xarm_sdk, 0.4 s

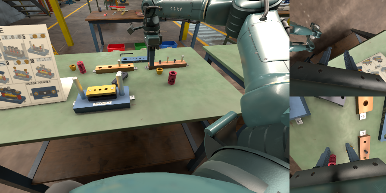R 549 -357 106, 0 0 -100, 92 -39 0, 48. L 389 360 239, 0 0 -100, 94 34 0, 40. Base. Head -32 43. Camera 100 -44 382, 62 -39 -68, -53 -85 0
right.set_servo_cartesian([549.2, -356.6, 106.5, 180.0, 0.2, 66.8])
right.set_gripper_position(369)
left.set_servo_cartesian([388.7, 360.4, 238.5, -179.8, -0.2, 110.1])
left.set_gripper_position(308)
base.move(0.0, 0.0, 0.0)
head.move(-32.0, 43.0)

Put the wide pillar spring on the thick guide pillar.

right.set_servo_cartesian([478.7, -425.8, 93.1, 180.5, 0.6, 66.6])
left.set_servo_cartesian([388.8, 360.1, 238.4, -179.8, -0.3, 110.2])
base.move(0.1, 0.0, 0.0)
